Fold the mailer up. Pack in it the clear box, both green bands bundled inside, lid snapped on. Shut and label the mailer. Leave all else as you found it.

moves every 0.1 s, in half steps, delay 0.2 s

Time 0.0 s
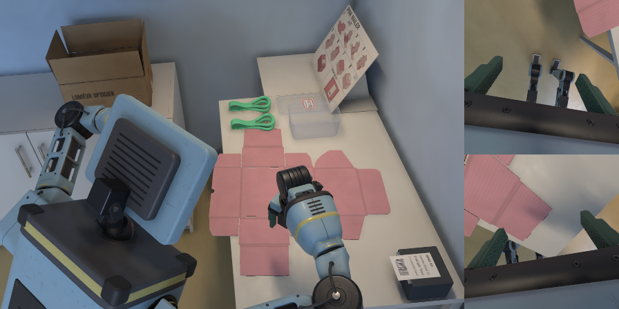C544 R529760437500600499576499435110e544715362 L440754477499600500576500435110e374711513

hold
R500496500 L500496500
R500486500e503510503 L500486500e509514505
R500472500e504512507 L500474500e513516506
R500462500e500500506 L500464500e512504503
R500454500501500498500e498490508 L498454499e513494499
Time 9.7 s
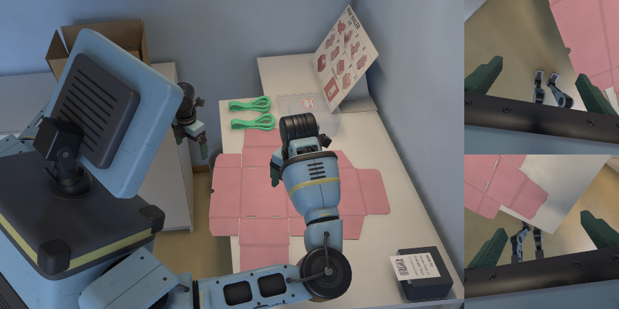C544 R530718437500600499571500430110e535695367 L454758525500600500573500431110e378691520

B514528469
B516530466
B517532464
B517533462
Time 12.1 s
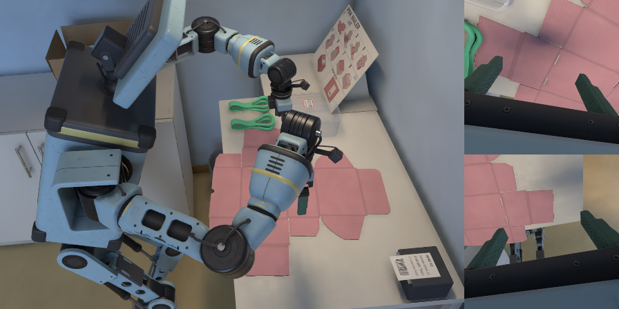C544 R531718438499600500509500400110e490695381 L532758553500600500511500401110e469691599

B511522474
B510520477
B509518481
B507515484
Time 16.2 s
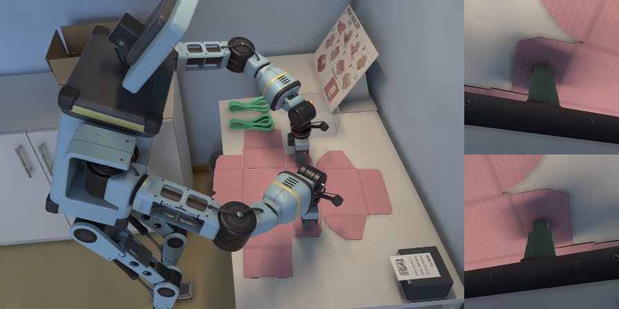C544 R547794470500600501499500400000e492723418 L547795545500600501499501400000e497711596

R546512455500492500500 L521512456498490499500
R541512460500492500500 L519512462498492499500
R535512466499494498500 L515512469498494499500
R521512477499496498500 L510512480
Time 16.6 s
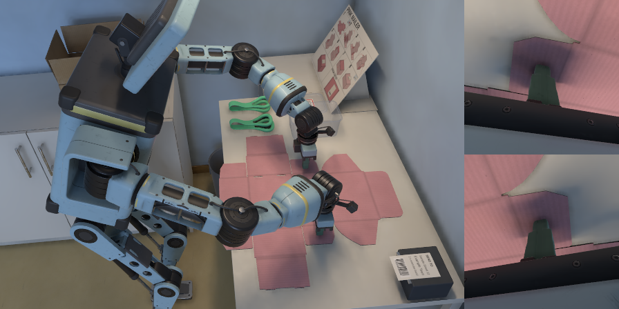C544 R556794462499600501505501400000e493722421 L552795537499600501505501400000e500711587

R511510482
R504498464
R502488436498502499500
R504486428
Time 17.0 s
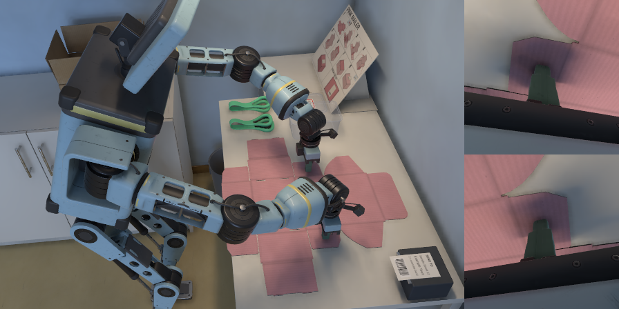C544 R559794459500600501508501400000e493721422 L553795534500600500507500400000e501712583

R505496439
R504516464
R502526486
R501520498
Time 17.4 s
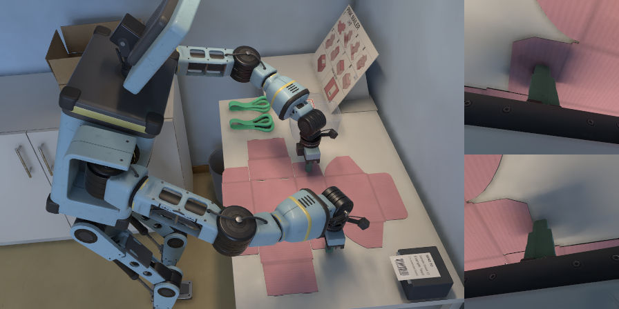C544 R559794444500600500507500400000e491721413 L553795534500600500507500400000e501712583

hold
hold
R501506511
R503504520 L500514500
R501504527e506494514
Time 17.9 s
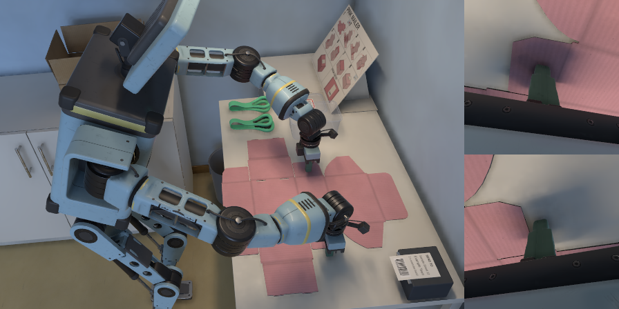C544 R559795444500600500507500400000e491722414 L553795534500600500507500400000e501712583

R500504523
R500504515
R501500513
R501492513
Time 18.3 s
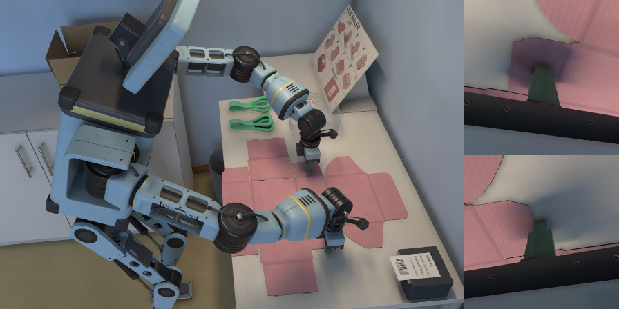C544 R559795447500600499507499400000e492721416 L553795534500600500507500400000e501712583

R500480515
R501466519
R499458525
R499456533
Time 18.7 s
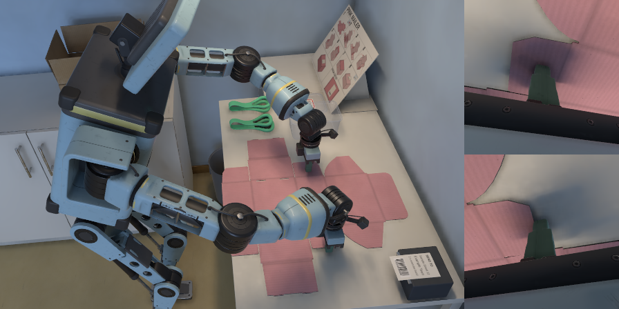C544 R559793447501600498506498400000e492720415 L553795534500600500507500400000e501712583

R499456541
R498462549508498502500
R497470555512498501500
R497482562518500501500
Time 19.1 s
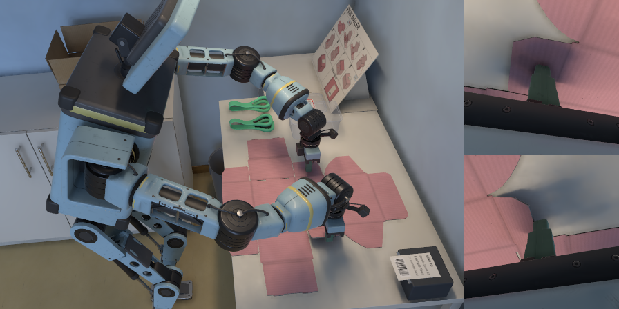C544 R559782452500600499506499400000e493715415 L553795534500600500507500400000e501712583

R496492563522500502500
R497504562522500502500
R498504558520500502500
R499516556514500502500
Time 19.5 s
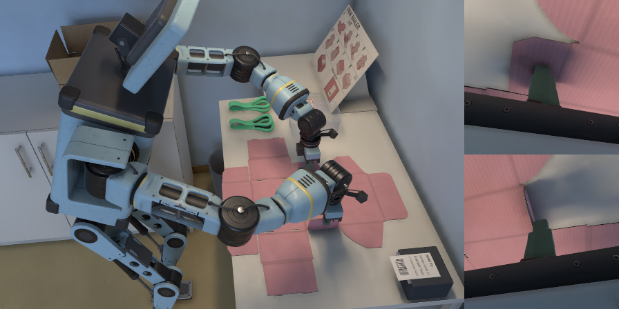C544 R558779463499600510506510401000e494716417 L553795534500600500507500400000e501712583

R498526549508500500500e504510528
R500538537502500501500
R501546519498500501500
R500546506494500500500
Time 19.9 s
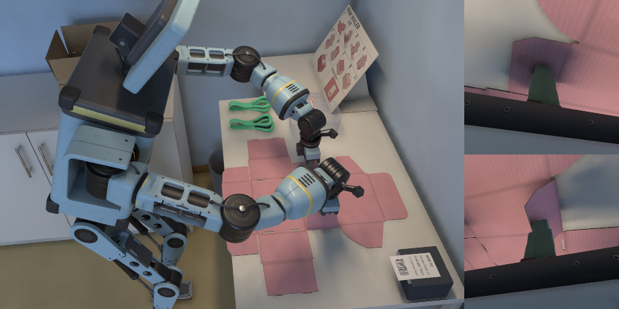C544 R558781474499598520506520402000e494718422 L553795534500600500507500400000e501712583

R501540498492500500500 L498512499
R502532494492500498500 L497500512
R501524496494500498500 L494486529500502500500
R501516498 L494486571
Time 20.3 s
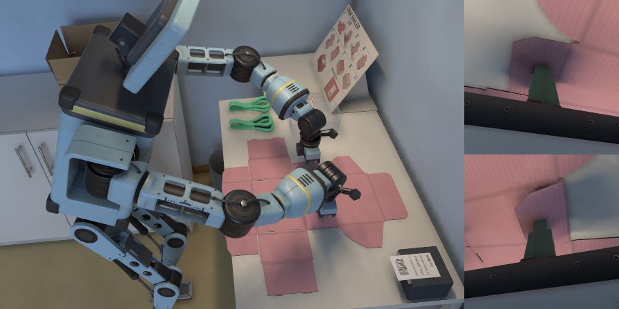C544 R557790477499599517506517402000e494721427 L553795534500600500507500400000e501712583

R500512500 L493496598e479486575
R500512500 L496516574
R500514500 L499526527
L502520501
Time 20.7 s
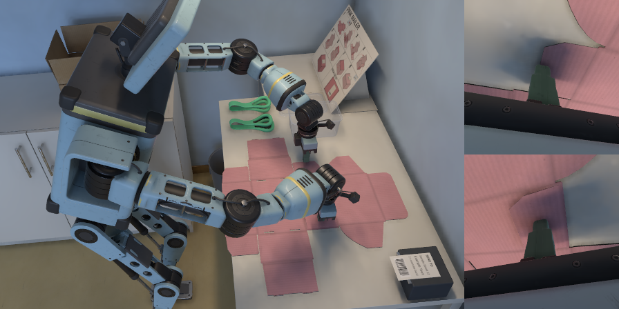C544 R558793476500599514507514401000e494723429 L552793550500600500507500400000e497710596

hold
hold
L503508488
L504506478
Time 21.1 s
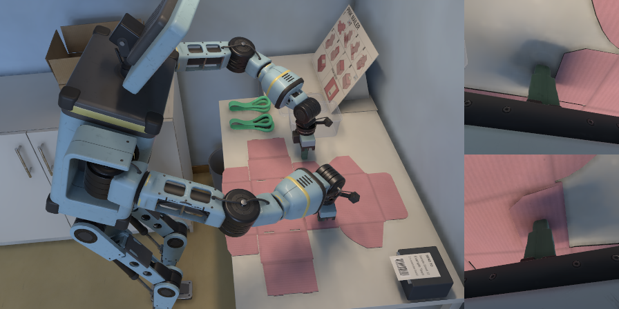C544 R558793476500599514507514401000e494723429 L551795551500600500507500400000e497711596

L506504473
L505504474
L502504484
L501502490
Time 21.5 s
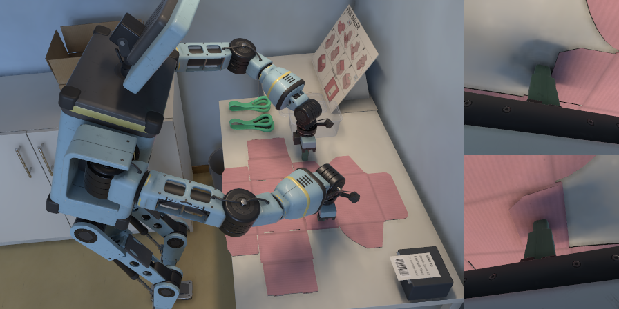C544 R558793476499599514507514401000e494723429 L552795548499600501507501400000e498711594

L501494490
L501482488
L502466484
L502456478
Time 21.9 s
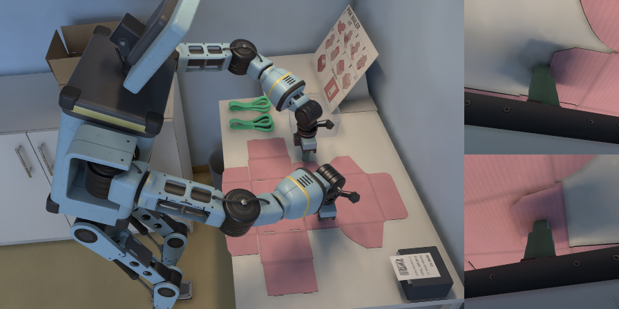C544 R558793476499599514507514401000e494723429 L552795547500600501507501400000e498711593

L502454470
L503456461
L504462451494500500500e506478485
L503468445488500499500
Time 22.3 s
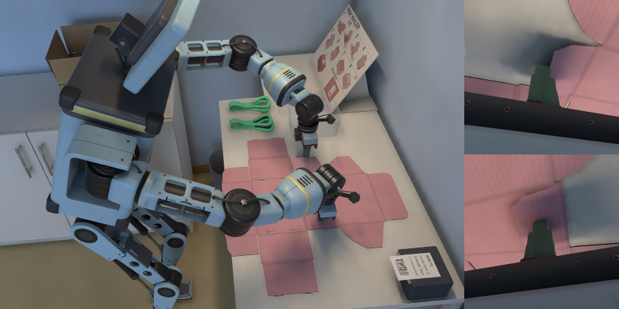C544 R558793476499599514507514401000e494723429 L552787545500600501507501400000e499707593

L503480438482502499500
L504490441479500500500
L506496441478500498500
L506504441480500498500
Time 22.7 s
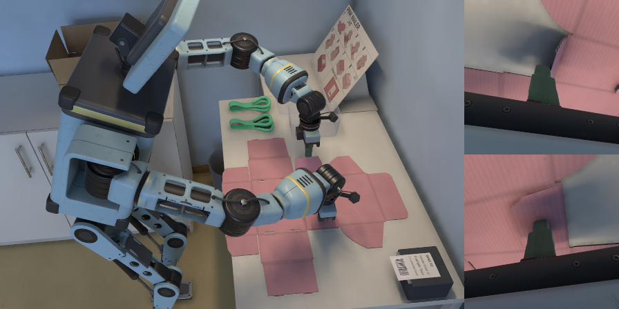C544 R558793476499599514507514401000e494723429 L553779533500600492506492401000e501705590

L506516443485500500500
L504526449
L504538466e506516466
L503548482502500499500e502516470
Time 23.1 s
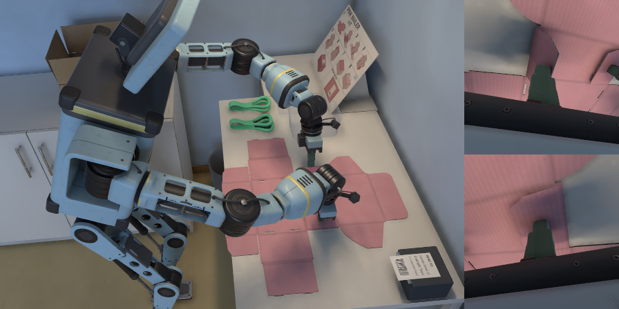C544 R558793476499599514507514401000e494723429 L554780523501598481507481402000e501708587

L504546495506500500500
L502540501508500500500
L501532504508500500500
L500524506
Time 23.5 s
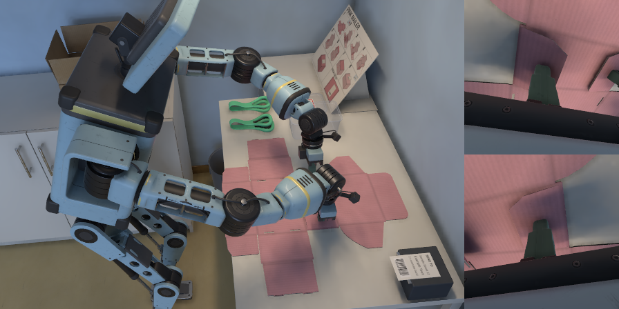C544 R558793476499599514507514401000e494722429 L554789518501598482507482402000e502712580

L501518504504500501500
L501514502502500501500
L502512501
R499510502 L502510501
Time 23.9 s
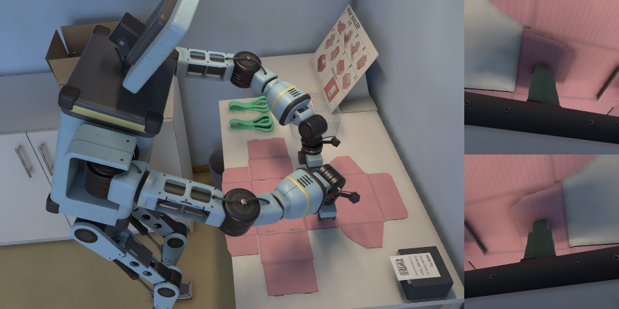C544 R558793476499599514507514401000e494722429 L554793518501599486507486401000e502714577

R499486504494500500500 L502488499506500502500
R499458502487500501500 L502458499512500501500
R501426490484500499500 L501426511518500501500
R498414472480500498500e512448479 L492414527521500500500e509438513
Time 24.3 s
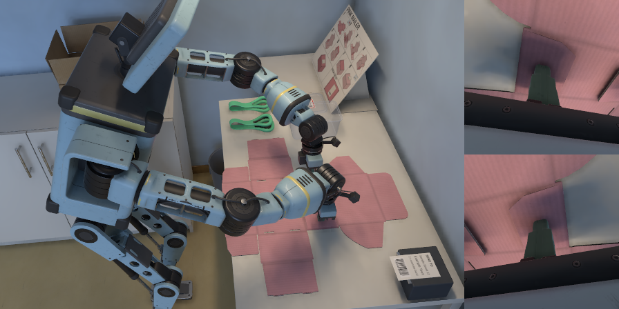C544 R557793476499599512506512401000e494722429 L554793518500599488507488401000e502714576

R483418464e505452454 L477418535e503438540
R470430460496500501500 L461430541504500501500
R464458438 L453458563
R460488416 L449488583
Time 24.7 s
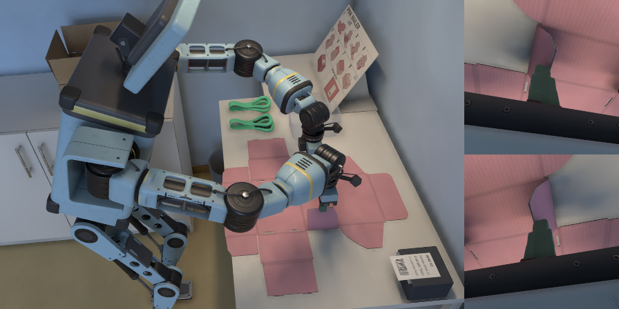C544 R556776472500600500506500400000e496713424 L552776523501600499507499400000e503702580

R461502404 L448504595
R463502404500500500500 L447504597e456490596
R463504404e454494414 L447504597e449488591
R461504404e450492419 L448504595e444492586
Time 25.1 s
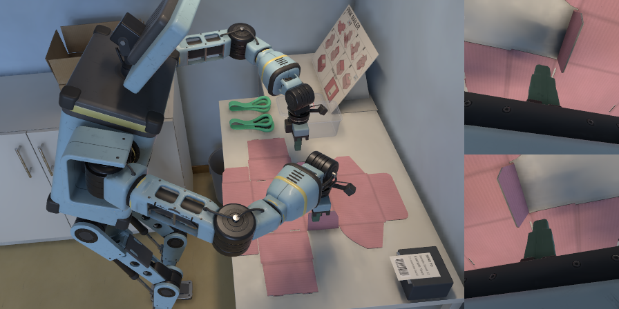C544 R548770455500600500506500400000e490711404 L542771539500600500507500400000e497698600

R462504402e445494424 L446512595502500501500
R463508404e445496432 L443520590
R466520407e444498440 L443544575
R466534409 L448568558
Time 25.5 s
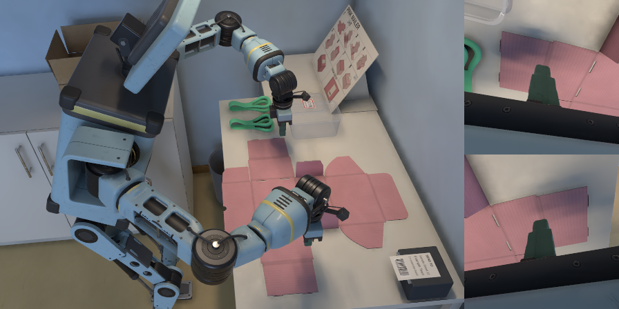C544 R539771432500600500506500400000e476710383 L528773562500600500507500400000e482696623

R468546414 L465590536
R474558424 L482596518
R484576448 L494576507
R493588473 L499546502
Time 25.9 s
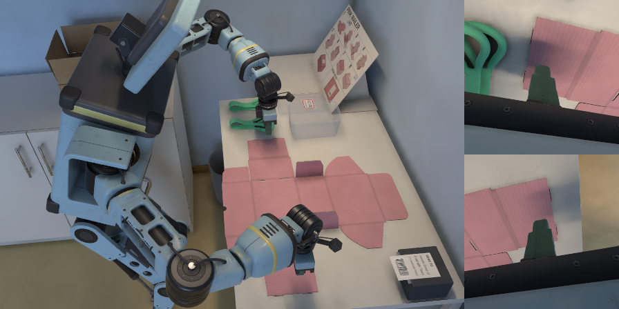C544 R533777415500600500506500400000e467711375 L519785572500600500507500400000e475701629

R496572493 L502520501
R500546500
R504520501 L500518500
hold
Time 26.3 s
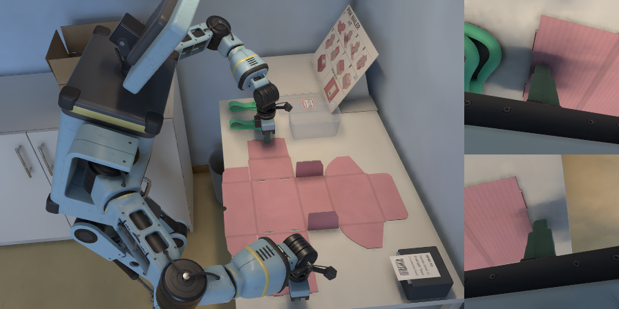C544 R530795407500600500507500400000e464717375 L518794573500600500507500400000e476705627

R502508501
hold
R501506502
R502506509 L500516500
R499504516 L500514500
R500504523e507496504
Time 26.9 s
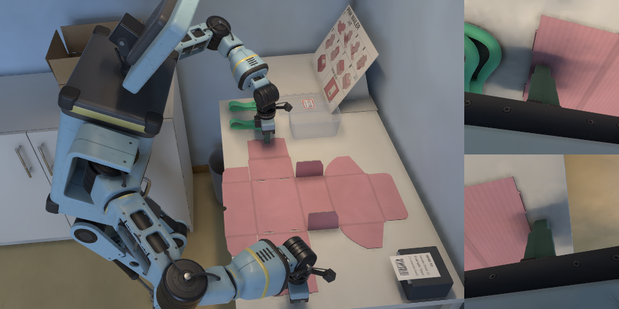C544 R530795407500600500506500400000e464717375 L518794573500600500507500400000e476706627

R500504523
R501504517
R501500513
R501488513
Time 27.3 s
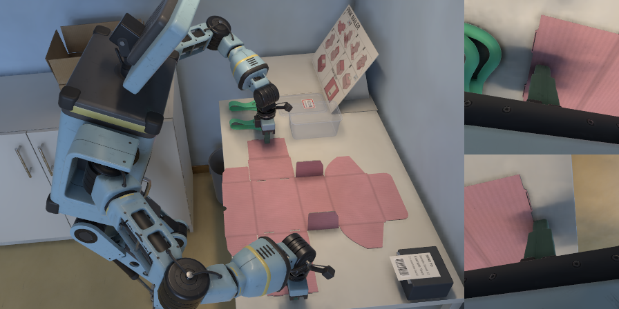C544 R530795409500600499506499400000e465717375 L518794573500600500507500400000e476705627

R502472515
R502452521
R500440529
R499436539
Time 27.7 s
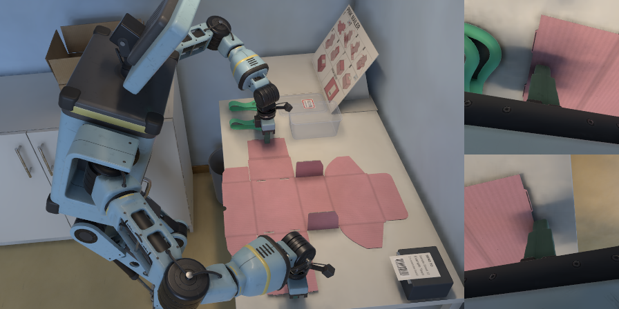C544 R530793410500600499506499400000e465716375 L518794573500600500507500400000e476705627

R498440549
R497448560 L501514498
R496458565
R496470572
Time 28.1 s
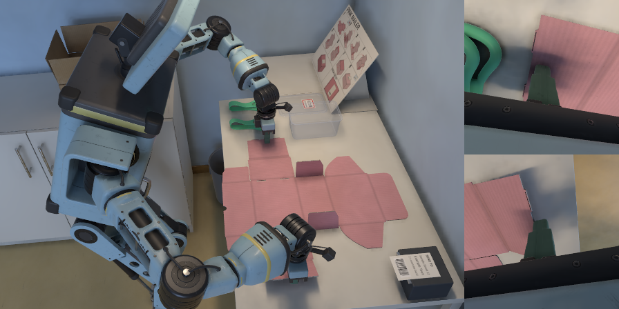C544 R529778416500600499506499400000e467711375 L518794573500600501507501400000e476705627

R496482574e529496523
R495492569e528498525
R496494565e528502527
R497502562
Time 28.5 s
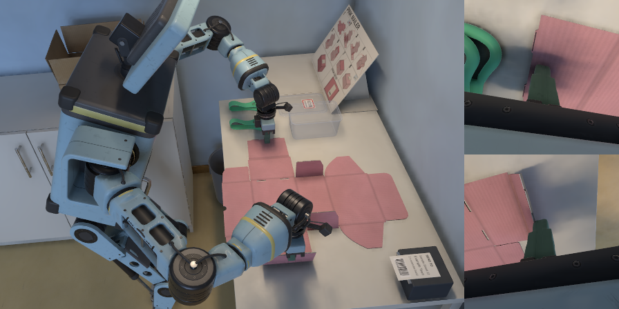C544 R528772430500600500506500400000e472710379 L518794573500600500507500400000e476706627

R498508549
R501504502
R505498454
R507498425
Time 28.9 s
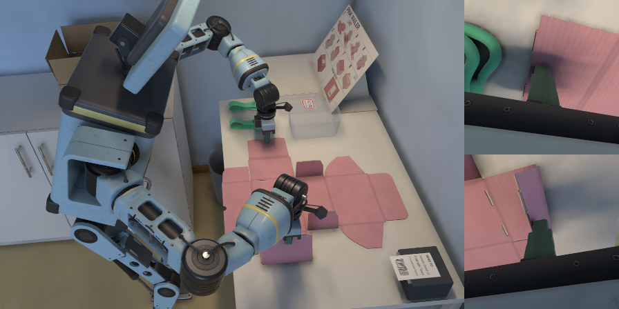C544 R528772441500600500506500400000e476712383 L518794573500600500507500400000e476706627

R507504425
R506500437
R506494458
R502492515e510492507
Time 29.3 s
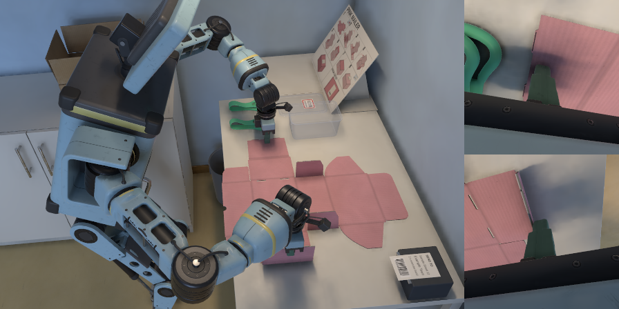C544 R528772426500600500506500400000e469710376 L518794573500600500507500400000e476706627

R498498572e534500528
R494508600e544510544 Le505500497
R495520596 L500512500
R497546576 L501500511
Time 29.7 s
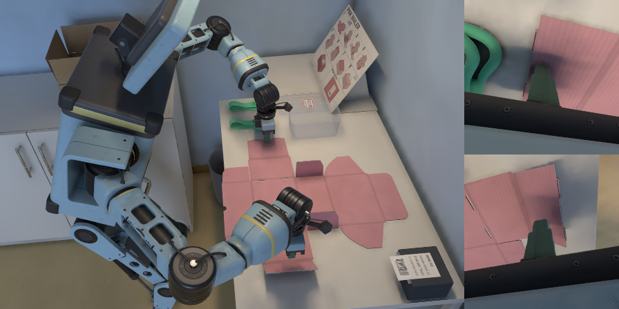C544 R528771430500600501506501400000e471709378 L518794573500600500507500400000e476706627

R497576553 L501486525
R499592531 L498486543
R499592516 L496496549
R498572506 L497516532
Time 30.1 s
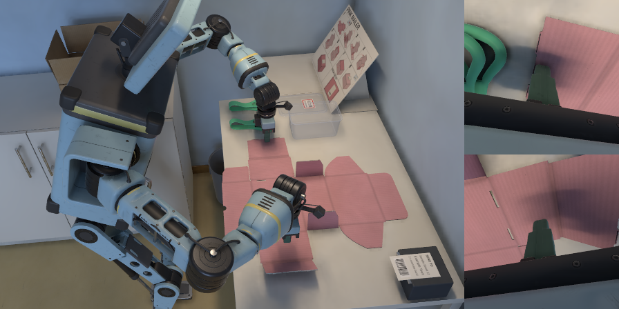C544 R527780446500600500506500400000e478716388 L518794576500600500507500400000e474704629

R499542502 L501524511
R500518500 L502518501
R500512500 L500510500
hold
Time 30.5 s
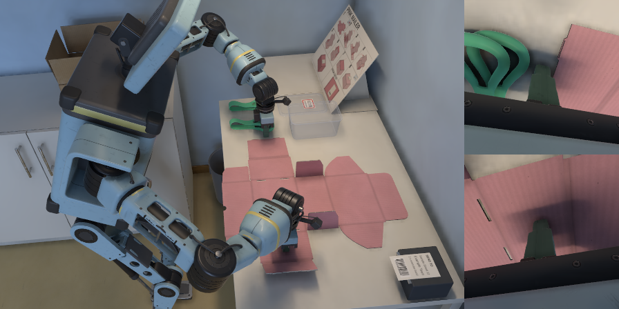C544 R527795449500600500506500400000e478723391 L518795583500600500507500400000e471704632

hold
L500508492
L502504486
L502504478
L503504476
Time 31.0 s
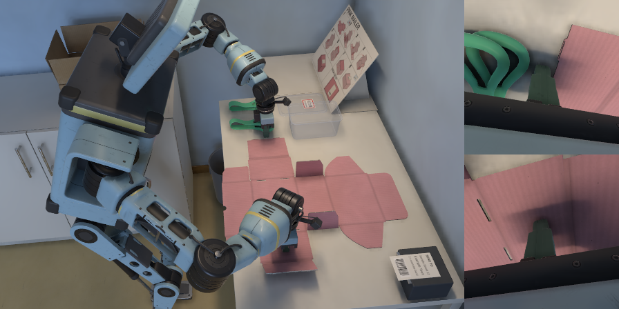C544 R527795449500600500506500400000e478723391 L518795583500600501507501400000e471705631

hold
L501502488
L501490490
L501472488e499482504
